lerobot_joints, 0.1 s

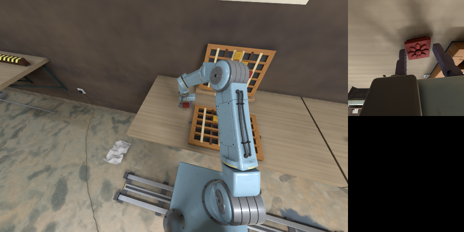R joints -16 51 20 86 -36 54 18, 578 274 24, 0 0 -100, 21 -98 0, 51. Torso joints 529. Base. Camera 11 202 657, 57 14 -81, 24 -97 0
{"j1.pos": -16.0, "j2.pos": 51.3, "j3.pos": 19.9, "j4.pos": 86.5, "j5.pos": -36.2, "j6.pos": 53.7, "j7.pos": 18.2, "grip.pos": 71, "t1.pos": 528.7, "forward.pos": 0.0, "left.pos": 0.0, "turn_left.pos": 0.0}

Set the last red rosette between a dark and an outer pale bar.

{"j1.pos": -16.0, "j2.pos": 51.2, "j3.pos": 19.8, "j4.pos": 86.7, "j5.pos": -36.2, "j6.pos": 53.6, "j7.pos": 18.3, "grip.pos": 15, "t1.pos": 528.7, "forward.pos": 0.0, "left.pos": -0.1, "turn_left.pos": 0.0}
